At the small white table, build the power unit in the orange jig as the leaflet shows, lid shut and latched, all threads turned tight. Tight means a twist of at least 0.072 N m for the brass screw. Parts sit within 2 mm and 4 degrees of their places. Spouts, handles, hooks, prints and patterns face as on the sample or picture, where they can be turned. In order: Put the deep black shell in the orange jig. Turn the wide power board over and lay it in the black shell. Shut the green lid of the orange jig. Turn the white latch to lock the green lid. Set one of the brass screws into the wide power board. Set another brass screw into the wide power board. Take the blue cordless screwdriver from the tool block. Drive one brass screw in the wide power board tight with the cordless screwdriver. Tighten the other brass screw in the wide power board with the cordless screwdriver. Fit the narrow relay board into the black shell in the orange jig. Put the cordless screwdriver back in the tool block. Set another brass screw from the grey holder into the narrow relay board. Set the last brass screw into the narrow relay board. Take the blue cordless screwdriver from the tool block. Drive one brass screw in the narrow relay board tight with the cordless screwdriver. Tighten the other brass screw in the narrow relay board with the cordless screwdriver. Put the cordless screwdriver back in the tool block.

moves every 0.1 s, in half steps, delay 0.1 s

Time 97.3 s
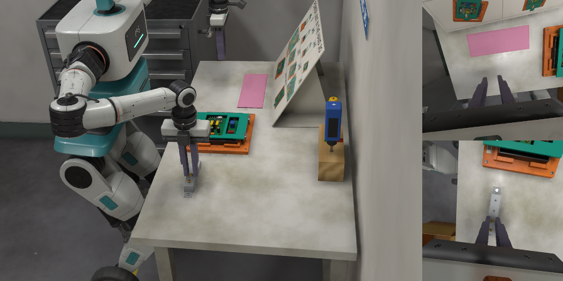C535 R467746557500600500599500484016e403667518 L493724701500600500484500401030e460645767

R500500500500500500497
R500500500500500500497
hold
R500500500500500500497
hold
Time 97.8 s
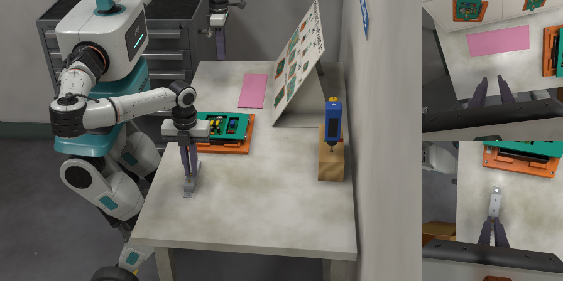C535 R467746557500600500599500484008e403667518 L493724701500600500484500401030e460645767

hold
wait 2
R500490500
R500480500
R502466504
R505456514
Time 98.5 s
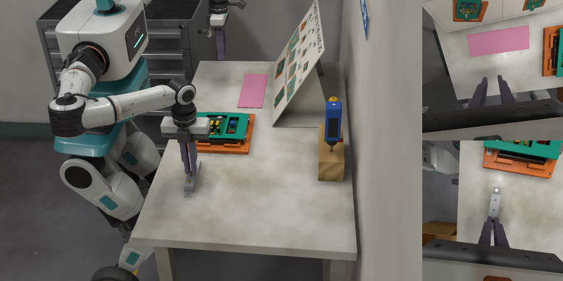C535 R467741558501600500599500484008e403667518 L493724701500600500484500401030e460645767

R523460543
R539468574
R550472593
R553474601e603450547 L500500500
R553478603
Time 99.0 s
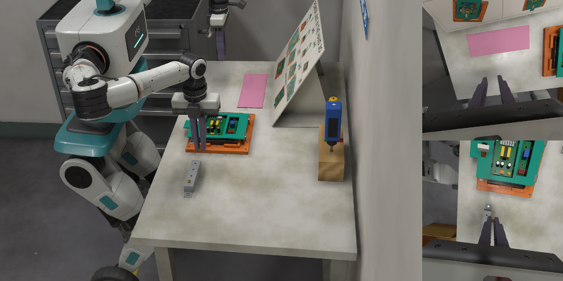C535 R476733575500600500599500484008e417659523 L493724701500600500484500401030e460645767

R555484605
R555496605
R555506605500500500500e589484578
R555514603e582490583
R553518597e572502581
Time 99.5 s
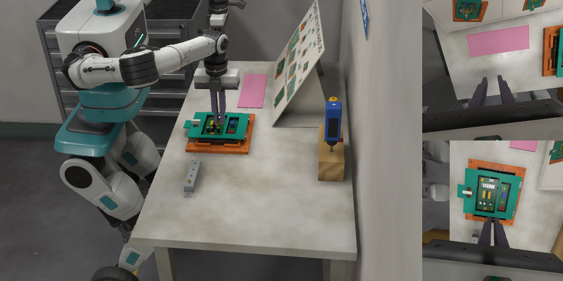C535 R492732607499600499599501484008e449650547 L493724701500600500484500401030e461645767

R544516583502500498500e555508569
R534514564e540508555
R522518537
R511520515
hold
